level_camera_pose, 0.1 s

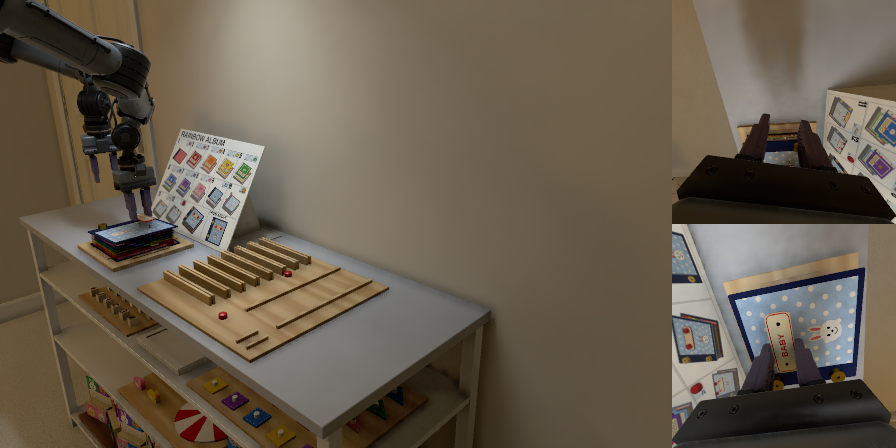R -531 461 1376, 5 100 -5, -71 0 -70, 30. L -665 392 1510, 0 100 0, 86 -1 51, 40. Base. Camera 555, 0 34 94, 100 1 0
R367615594505600495429500430030 L334598627500600500586499551040 B500500500

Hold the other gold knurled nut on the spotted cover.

R367616595505600495429500430027 L334598627500600500586500550040
